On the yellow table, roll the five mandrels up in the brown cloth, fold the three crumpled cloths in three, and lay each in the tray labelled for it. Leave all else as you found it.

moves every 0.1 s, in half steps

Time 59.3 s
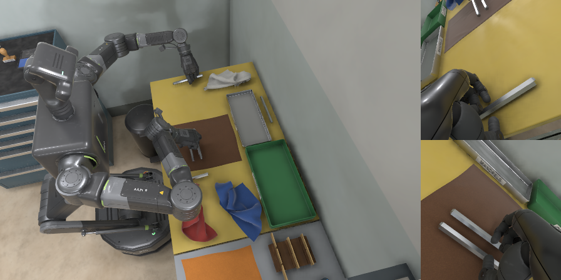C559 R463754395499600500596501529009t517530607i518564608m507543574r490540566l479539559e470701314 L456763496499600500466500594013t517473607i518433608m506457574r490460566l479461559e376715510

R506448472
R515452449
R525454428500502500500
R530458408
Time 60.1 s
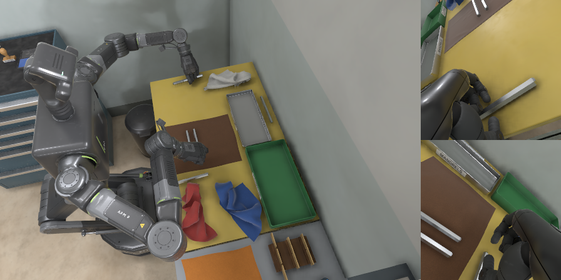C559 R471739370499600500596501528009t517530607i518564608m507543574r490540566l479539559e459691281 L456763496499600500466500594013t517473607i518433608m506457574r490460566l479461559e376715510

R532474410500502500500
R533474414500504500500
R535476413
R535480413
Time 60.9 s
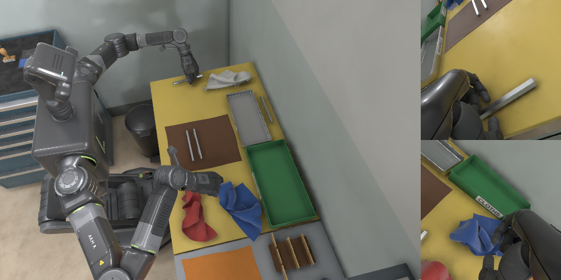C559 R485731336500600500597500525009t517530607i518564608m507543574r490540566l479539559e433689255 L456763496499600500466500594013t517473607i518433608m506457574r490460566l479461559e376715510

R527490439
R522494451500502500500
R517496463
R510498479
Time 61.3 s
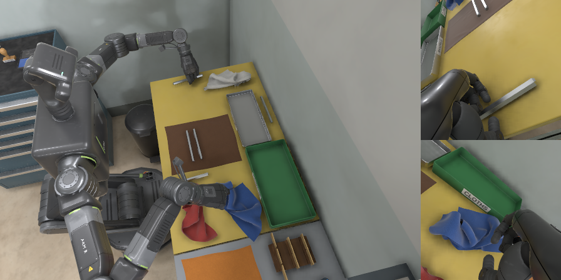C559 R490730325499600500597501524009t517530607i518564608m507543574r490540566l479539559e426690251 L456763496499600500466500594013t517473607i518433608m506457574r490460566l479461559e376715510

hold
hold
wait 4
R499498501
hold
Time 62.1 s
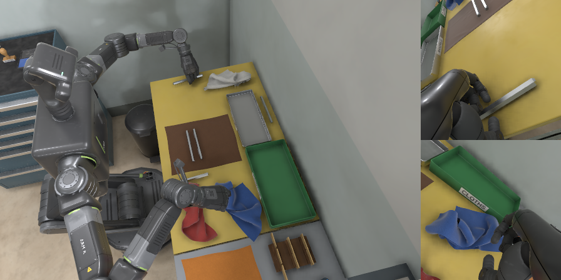C559 R491730324499600500597501524009t517530607i518564608m507543574r490540566l479539559e426690251 L456763496499600500466500594013t517473607i518433608m506457574r490460566l479461559e376715510

hold
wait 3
L499500499
L499502499
hold
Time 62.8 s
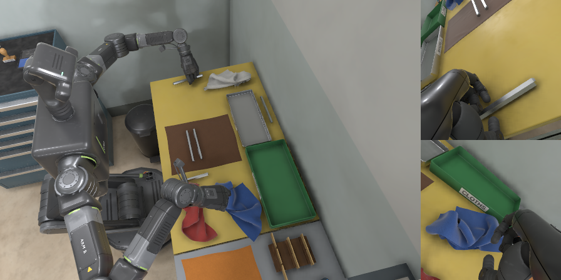C559 R491730324499600500597501524009t517530607i518564608m507543574r490540566l479539559e426690251 L456764496499600500466500594013t517473607i518433608m506457574r490460566l479461559e376715510

L500502500
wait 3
Li499499501
hold
hold
Lt500495500i500504501
hold
Li500505501
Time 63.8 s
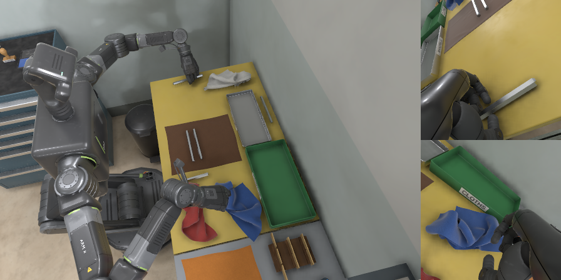C559 R491730324499600500597501524009t517530607i518564608m507543574r490540566l479539559e426690251 L456764495499600500466500594009t517470607i518436608m506457574r490460566l479461559e376715509

Lt500498500i500505500
Lt500498500i500505500
L497500500i500505500
Lt500497499i500505500
Lt500501499i500501499
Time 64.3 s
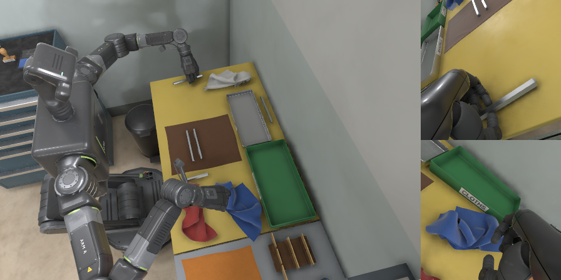C559 R491730324499600500597501524009t517530607i518564608m507543574r490540566l479539559e426690251 L456764495499600500466500594003t517467607i518442608m506457574r490460566l479461559e376715510

Lt501499498i501502498m500500499r500500499l500500499
Lt501496497i501504497m500500497r500500497l501500497
L499500501
Lt500495499i500504499m500500497r500500497
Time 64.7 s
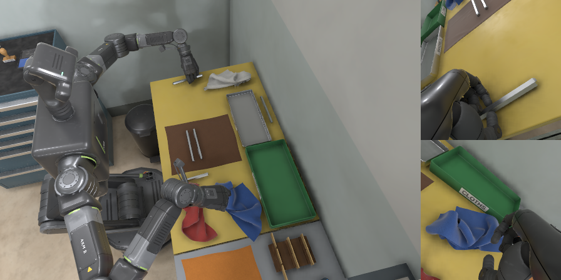C559 R491730324499600500597501524009t517530607i518564608m507543574r490540566l479539559e426690251 L456764496499600500466500594002t518466605i519442607m506457571r490460563l479461557e376715510

Li500505499m500500497r500500497l501500497
Li501505499m500500497
L500502500m500500497r500500497
Lm500500497r500500497l500500498
L499500501
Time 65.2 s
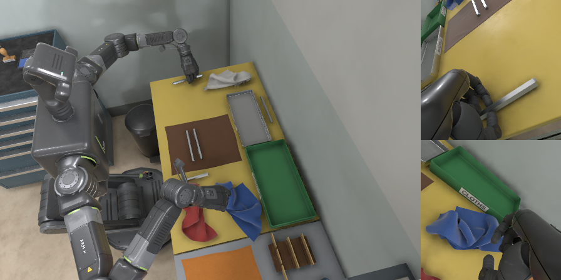C559 R491730324499600500597501524009t517530607i518564608m507543574r490540566l479539559e426690251 L456764496499600500466500594001t518466606i519442607m506457567r491460560l480461554e376715509

Lm500500497r499499497l500499498
hold
hold
Lm500499498r500499499l500499499
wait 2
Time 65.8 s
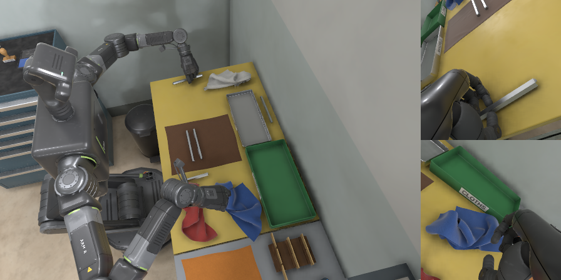C559 R491730324499600500597501524009t517530607i518564608m507543574r490540566l479539559e426690251 L456764496499600500466500594002t518466606i519442608m506456563r490459557l479459552e376715510

Lr500499499l500499499
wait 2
L500496500
L500494500
L499488499
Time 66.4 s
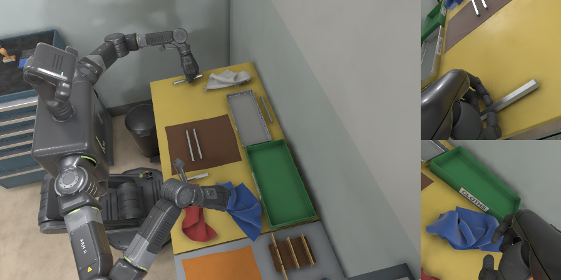C559 R491730324499600500597501524009t517530607i518564608m507543574r490540566l479539559e426690251 L456763496499600500466500594002t518466606i519443608m506455563r490458556l478458551e376715510

L499482499t501495498i501506497m500499500r499499500
L499480499i501504498l500500501
L500478500i501505497m500500501
L499480499
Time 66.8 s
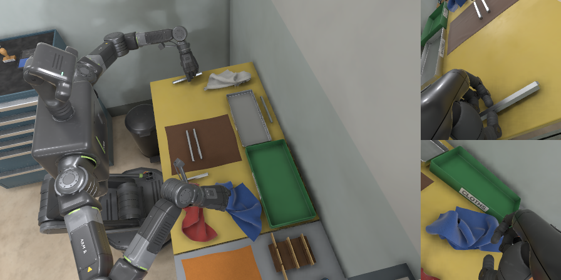C559 R491730324499600500597501524009t517530607i518564608m507543574r490540566l479539559e426690251 L456760496499600500466500594001t518466606i519443608m506455563r489457556l478458551e376714510

L497478500
L499482499
L500486500
hold
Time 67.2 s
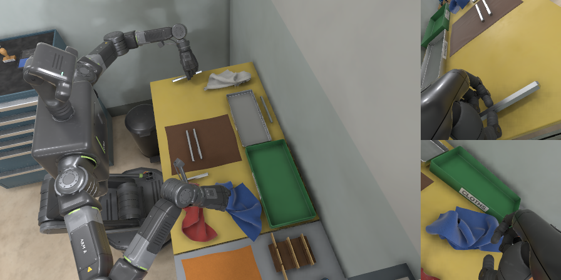C559 R491730324499600500597501524009t517530607i518564608m507543574r490540566l479539559e426690251 L456757496499600500466500594001t518466606i519443608m506455564r489457556l478458551e376713510

hold
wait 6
L500488492500496500500
L500478480500492500500
L503464469500490497500
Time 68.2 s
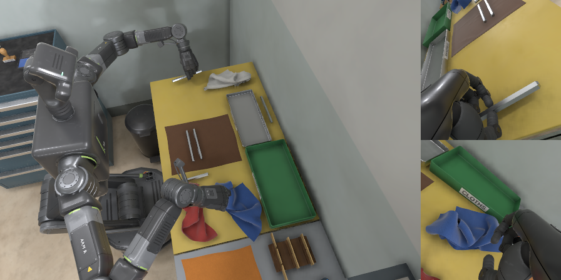C559 R491730324499600500597501524009t517530607i518564608m507543574r490540566l479539559e426690251 L456756495499600500465500594001t518466606i519443608m506455564r489457556l478458551e376712510

L505460459500488497500
L506460452499484499500
L506464443500478500500
L508476434500474500500
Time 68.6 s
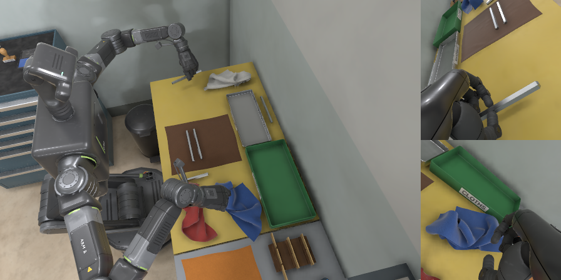C559 R491730324499600500597501524009t517530607i518564608m507543574r490540566l479539559e426690251 L458749486500600500455500589001t518466606i519443608m506455564r489457556l478458551e374711511

L508486425499472499500
L511496419499470499500
L512496415499466499500
L511498411500464500500
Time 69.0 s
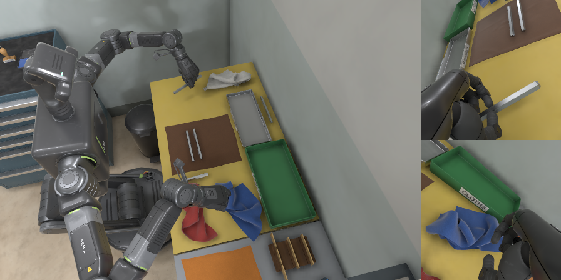C559 R491730324499600500597501524009t517530607i518564608m507543574r490540566l479539559e426690251 L460747471500600500438500578001t518466606i519443608m506455564r489457556l478458551e374711511

L511496408500462500500e518508496
L511496408499462499500e527510493
L512496410499462499500
L511498408499462501500
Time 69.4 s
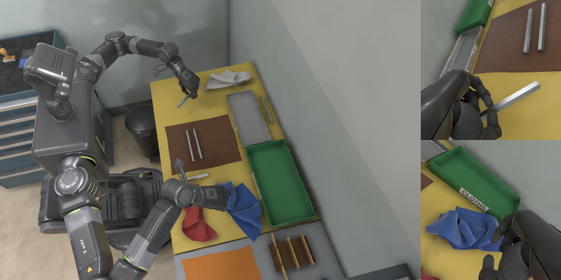C559 R491730324499600500597501524009t517530607i518564608m507543574r490540566l479539559e426690251 L462747453500600500421500561001t518466606i519443608m506455564r489457556l478458551e379713509

L511498408500460500500
L511498408500458500500
L511498408499458499500
L511496408499458499500
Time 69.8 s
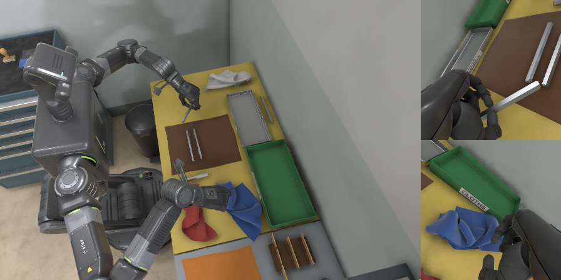C559 R491730324499600500597501524009t517530607i518564608m507543574r490540566l479539559e426690251 L464747436500600500407500538001t518466606i519443608m506455564r489457556l478458551e392720503

L508498411500458500500
L508496411500458500500
L506496412500460500500
L505496417500462500500
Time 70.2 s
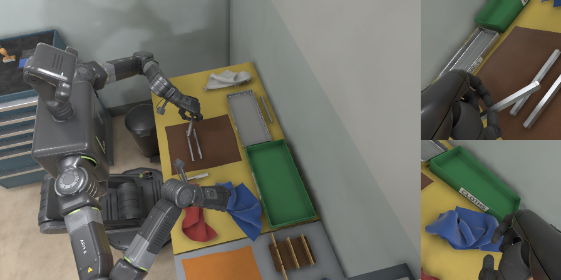C559 R491730324499600500597501524009t517530607i518564608m507543574r490540566l479539559e426690251 L466747419500600500401500511001t518466606i519443608m506455564r489457556l478458551e410727489

L503498421500462500500
L503508426500462500500e567514409
L502518431500466500500
L500526446500472500500
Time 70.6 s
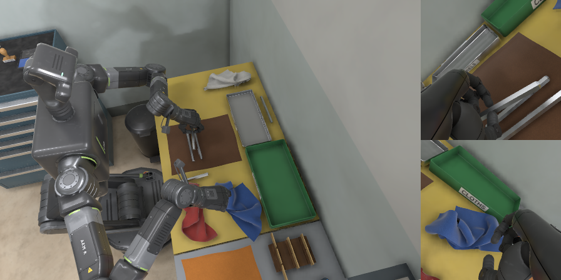C559 R491730323499600500597501524009t517530607i518564608m507543574r490540566l479539559e426690251 L467748404500600500401500487001t518466606i519443608m506455564r489457556l478458551e423731472

L499530462500480500500
L497534480
L499530493500496500500
L497520500
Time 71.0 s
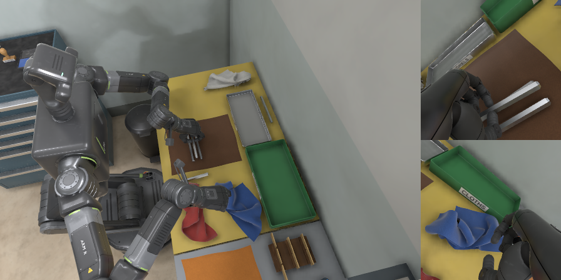C559 R491730324499600500597501524009t517530607i518564608m507543574r490540566l479539559e426690251 L467755398500600500403500478001t518466606i519443608m506455564r489457556l478458551e424734465

hold
hold
hold
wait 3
L499496504
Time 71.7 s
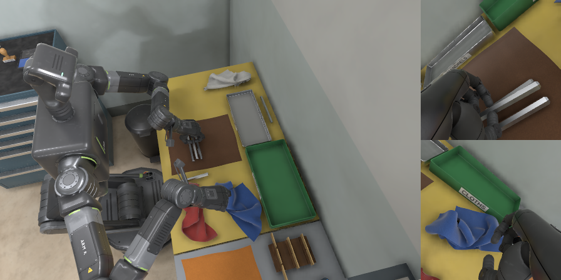C559 R491730324499600500597501524009t517530607i518564608m507543574r490540566l479539559e426690251 L467756399500600500403500477001t518466606i519443608m506455564r489457556l478458551e423735465

hold
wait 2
L497498500
L497502500
L497506500
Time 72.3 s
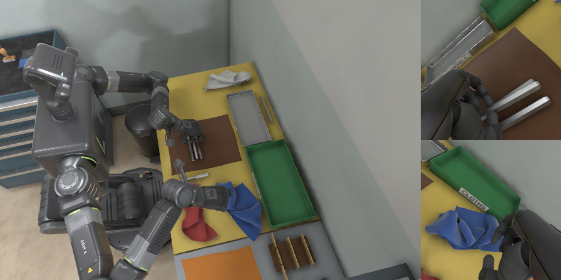C559 R491730324499600500597501524009t517530607i518564608m507543574r490540566l479539559e426690251 L467756399500600500403500478001t518466606i519443608m506455564r489457556l478458551e423735465

L499510501
L497510503i500506497m500500499l500500499
L496508501500498500500
L496508501
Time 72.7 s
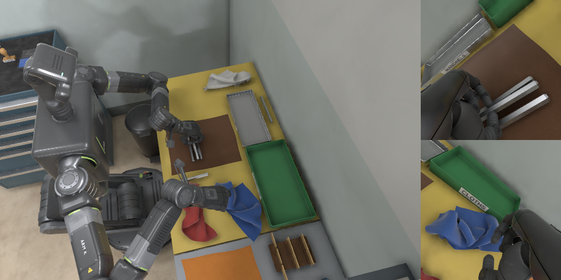C559 R491730324499600500597501524009t517530607i518564608m507543574r490540566l479539559e426690251 L467758399500600500403500477001t518466606i519444608m506455563r489457556l478458551e422736466

L497508500
L499508501
L499504501
hold
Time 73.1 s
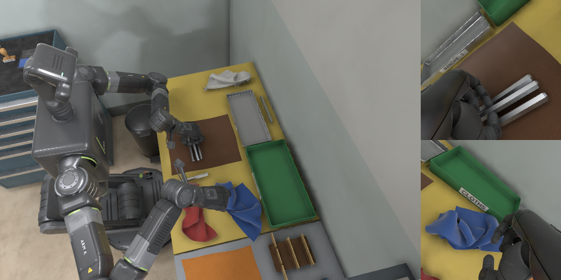C559 R491730324499600500597501524009t517530607i518564608m507543574r490540566l479539559e426690251 L467760399500600500403500477001t518466606i519444608m506455563r489457556l478458550e422737466

hold
hold
Lt501497499i501503498
Lt500499500i500501500
Lt500501500i500499500
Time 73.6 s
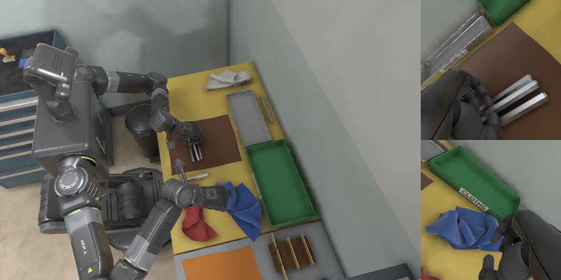C559 R491730324499600500597501524009t517530607i518564608m507543574r490540566l479539559e426690251 L467760399500600500403500477002t518466607i519443608m506455563r489457556l478458550e422737466

Lt500502500i500498500
Lt500503501i500497500
Lt500504501i500497500
Lt500505501i499493500m500501505r500500503l500501501
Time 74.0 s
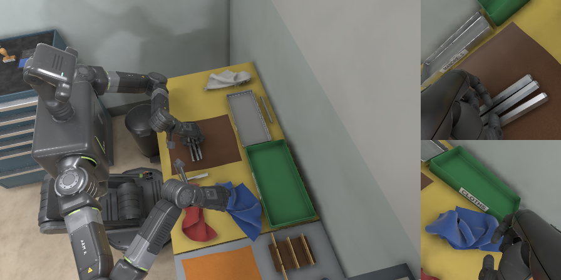C559 R491730324499600500597501524009t517530607i518564608m507543574r490540566l479539559e426690251 L467760399500600500403500477007t518470608i518440608m506455563r489457556l478458550e422737466

Lt499503499m500501506r500501504l501502505
Lt499501499m500499507r501503505l501503505
Lm500500506r501502505l501501506
Lm500500505r500500504
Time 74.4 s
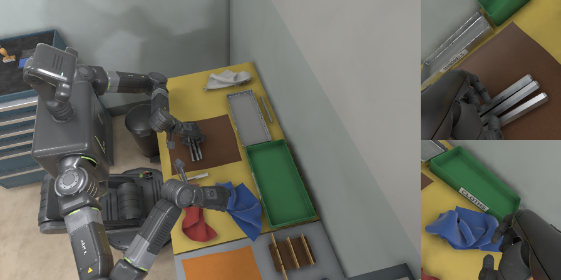C559 R491730324499600500597501524009t517530607i518564608m507543574r490540566l479539559e426690251 L467760399500600500403500477011t517472607i518435608m506456571r490460562l478461557e422737466

Lm500501504r500499503l500499503
Lr500500502l500500502
hold
Lr500501501
Lr500501501
Ll501500501
L499496501r500500501
L497486500
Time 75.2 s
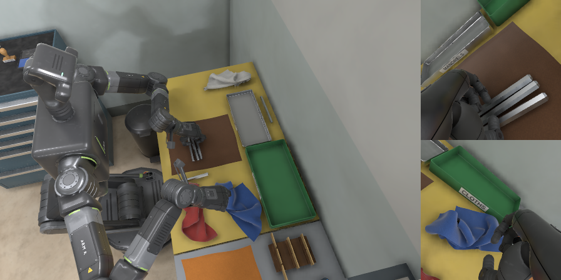C559 R491730324499600500597501524009t517530607i518564608m507543574r490540566l479539559e426690251 L467760399500600500403500477011t517472607i518435608m506457574r490460566l479461560e422737466

L497472500500502497500
L497460500
L499454499501504499500e520476497
L499460496500506500500
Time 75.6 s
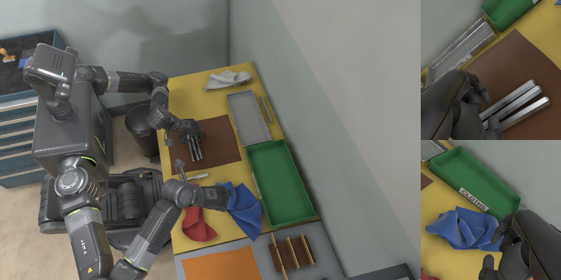C559 R491730324499600500597501524009t517530607i518564608m507543574r490540566l479539559e426690251 L467754398501600500402501478011t517472607i518435608m506457574r490460566l479461560e424734465

L499468496500510500500
L497478491500514500500
L499480484500518500500
L497482475500524500500
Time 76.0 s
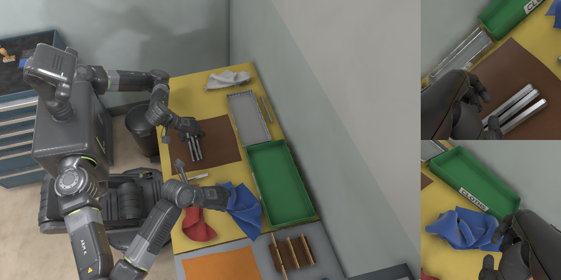C559 R491730324499600500597501524009t517530607i518564608m507543574r490540566l479539559e426690251 L467749397501600500401501486011t517472607i518435608m506457574r490460566l479461560e426731465

L499482467500528500500
L498484460500534500500
L496486456500538500500
L496488456500540500500
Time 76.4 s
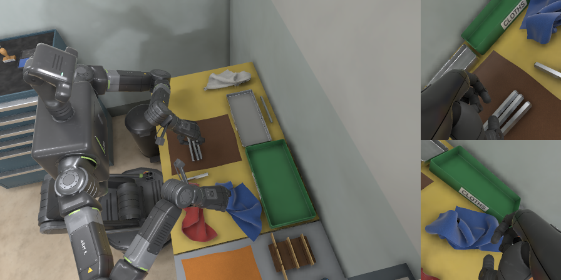C559 R491730324499600500597501524009t517530607i518564608m507543574r490540566l479539559e426690251 L467746389501600501400501508011t517472607i518435608m506457574r490460566l479461560e428729463

L496490453500540500500
L496490453500542500500
L496492453497542500500e511486492
L498494458497542500500
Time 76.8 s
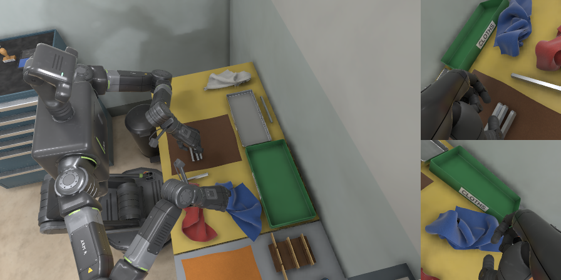C559 R491730324499600500597501524009t517530607i518564608m507543574r490540566l479539559e426690251 L466745381501600501405500531011t517472607i518435608m506457574r490460566l479461560e430727461

L495496460499540499500
L495498466500538500500
L495498469500536500500
L497500472500534500500
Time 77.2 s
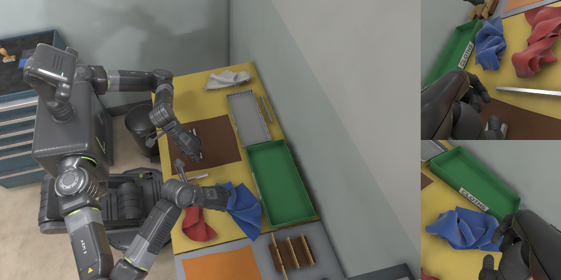C559 R491730324499600500597501524009t517530607i518564608m507543574r490540566l479539559e426690251 L466745374501600501416500555011t517472607i518435608m506457574r490460566l479461560e432726459

L496500470499534499500
L496502473499534499500
L496504473499536499500
L495506474500536500500
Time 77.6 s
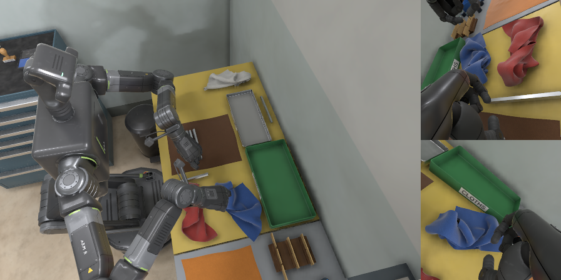C559 R491730324499600500597501524009t517530607i518564608m507543574r490540566l479539559e426690251 L465745367501600500433500575011t517472607i518435608m506457574r490460566l479461560e433725458

L495506474499536501500
L495508477499534501500
L497508480500530500500
L496508482500528500500
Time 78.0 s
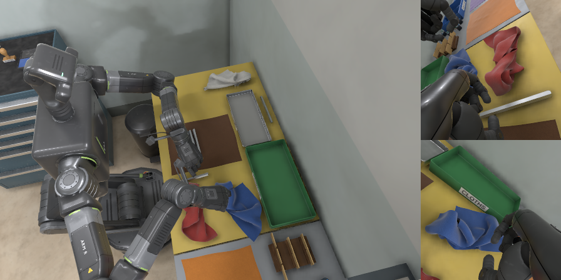C559 R491730324499600500597501524009t517530607i518564608m507543574r490540566l479539559e426690251 L465747362500600500452500588011t517472607i518435608m506457574r490460566l479461560e434725455

L496508484500526500500
L496508487500522500500
L496508490499518499500
L497506491499516499500
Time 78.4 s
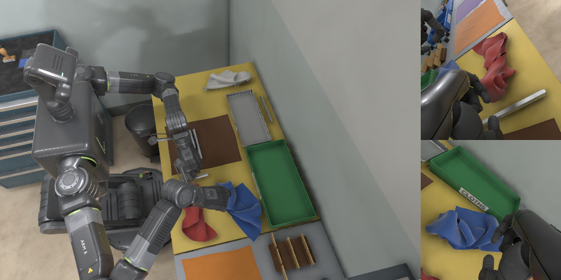C559 R491730324499600500597501524009t517530607i518564608m507543574r490540566l479539559e426690251 L465749359501600500466500594011t517472607i518435608m506457574r490460566l479461560e434725453

L497506494500514500500
L497502497
hold
hold
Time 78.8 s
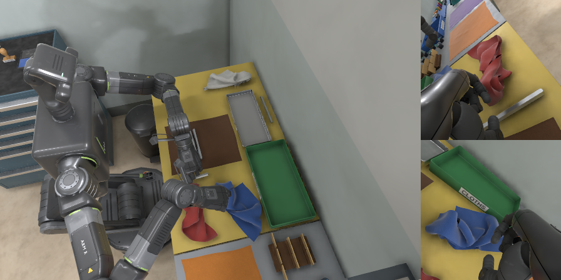C559 R491730324499600500597501524009t517530607i518564608m507543574r490540566l479539559e426690251 L464750358501600500472500596011t517472607i518435608m506457574r490460566l479461560e435725452

L499502501
L499508501
L499518501
L496522501
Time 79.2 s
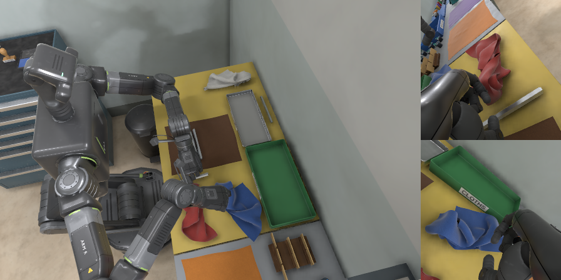C559 R491730324499600500597501524009t517530607i518564608m507543574r490540566l479539559e426690251 L464753358501600500472500596011t517472607i518435608m506457574r490460566l479461560e434726452

L496526501499500501500
L497524500
L499526501
L499526501
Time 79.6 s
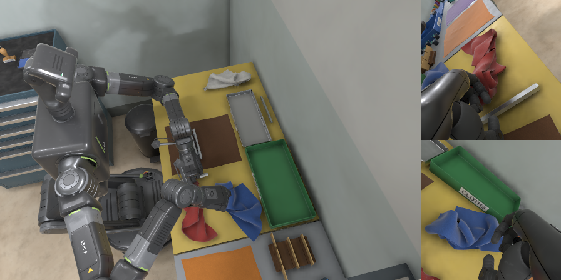C559 R491730324499600500597501524009t517530607i518564608m507543574r490540566l479539559e426690251 L464757358500600500472500596011t517472607i518435608m506457574r490460566l479461560e433729453

L499526501
L497524500
L497520500
L499516501
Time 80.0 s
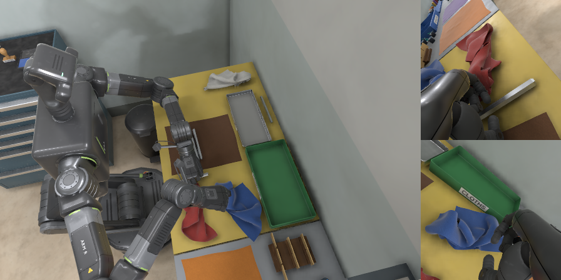C559 R491730324499600500597501524009t517530607i518564608m507543574r490540566l479539559e426690251 L464763358500600500472500596011t517472607i518435608m506457574r490460566l479461560e431731453

hold
hold
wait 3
L497500503
hold
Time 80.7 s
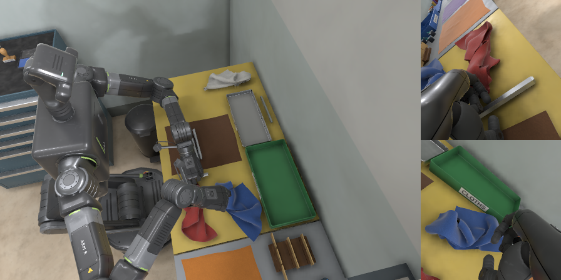C559 R491730324499600500597501524009t517530607i518564608m507543574r490540566l479539559e426690251 L464763358500600500472500596011t517472607i518435608m506457574r490460566l479461560e431732453

L497502500
hold
L497502500
hold
hold
L499500501
hold
Li499499501
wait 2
Lt500495500i500504501
hold
